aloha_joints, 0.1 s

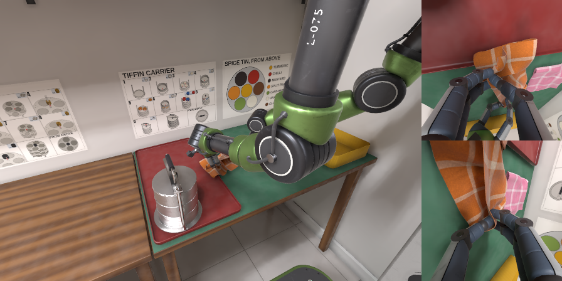R joints -36 15 56 -6 -66 29, 551 46 50, 72 8 -69, 68 15 72, 0, tips 0 -1 145, 12 4 147, -12 5 148. L joints 10 -3 78 50 -38 136, 513 194 64, 14 -34 -93, 97 -14 19, 0, tips 0 4 146, 12 -5 147, -12 -4 148. Torso joints 797. Base. Camera -114 466 570, 80 -33 -50, -40 -92 -4
[0.176, -0.058, 1.369, 0.876, -0.671, 2.380, 0.00, 0.000, 0.004, 0.146, 0.012, -0.005, 0.147, -0.012, -0.004, 0.148, -0.631, 0.257, 0.972, -0.111, -1.157, 0.509, 0.00, 0.000, -0.001, 0.145, 0.012, 0.004, 0.147, -0.012, 0.005, 0.148, 0.797, 0.000, 0.000, 0.000]

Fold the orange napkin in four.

[0.176, -0.059, 1.365, 0.881, -0.668, 2.375, 0.00, 0.000, -0.019, 0.132, 0.012, 0.012, 0.138, -0.012, 0.015, 0.137, -0.631, 0.257, 0.963, -0.111, -1.149, 0.509, 0.00, 0.000, 0.020, 0.132, 0.012, -0.012, 0.138, -0.012, -0.015, 0.137, 0.797, 0.000, 0.000, 0.000]
